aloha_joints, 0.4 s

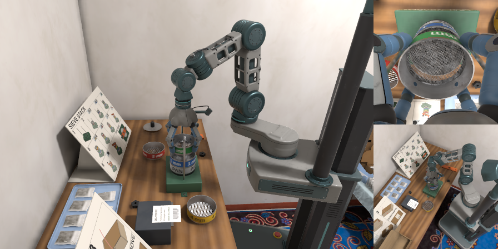R joints 28 -64 0 126 0 55 -24, 438 91 973, -1 0 -100, 49 87 -1, 97, tips 0 -57 157, 58 0 157, 0 59 157, -58 0 157. Torso joints 592. Base. Camera 264 956 1529, 16 -87 -47, -98 -19 2
[0.493, -1.123, -0.007, 2.195, -0.004, 0.961, -0.424, 0.60, 0.000, -0.057, 0.157, 0.058, 0.000, 0.157, 0.000, 0.059, 0.157, -0.058, 0.000, 0.157, 0.592, 0.000, 0.000, 0.000]

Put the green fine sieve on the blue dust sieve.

[0.493, -1.123, 0.025, 2.225, -0.003, 0.893, -0.422, 0.51, 0.000, -0.033, 0.152, 0.020, 0.000, 0.147, 0.000, 0.020, 0.147, -0.020, 0.000, 0.147, 0.592, 0.000, 0.000, 0.000]
